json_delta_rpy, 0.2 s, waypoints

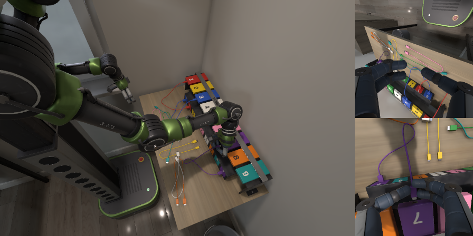R 569 -219 130, -15 12 -98, 4 99 11, 5, tips 0 -14 128, 12 5 131, -12 12 131. L 231 158 187, 24 -53 -82, 0 84 -54, 25, tips 0 22 130, 12 -20 130, -12 -21 131. Base. Camera 256 -504 910, 20 54 -82, 94 -33 1

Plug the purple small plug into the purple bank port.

{"right": {"position": {"x": 4.6, "y": -0.1, "z": 0.4}, "rotation": {"roll": 0.3, "pitch": 0.1, "yaw": 0.2}, "grip": 0.00, "thumb": {"thumb_x": 0.0, "thumb_y": 3.1, "thumb_z": -1.3}, "index": {"index_x": 0.0, "index_y": -3.4, "index_z": -2.2}, "middle": {"middle_x": 0.0, "middle_y": -2.3, "middle_z": -1.3}}, "left": {"position": {"x": -0.1, "y": 0.1, "z": 0.0}, "rotation": {"roll": 0.0, "pitch": -0.1, "yaw": 0.0}, "thumb": {"thumb_x": 0.0, "thumb_y": 0.1, "thumb_z": -0.1}, "index": {"index_x": 0.0, "index_y": -0.1, "index_z": -0.1}, "middle": {"middle_x": 0.0, "middle_y": -0.1, "middle_z": -0.1}}}
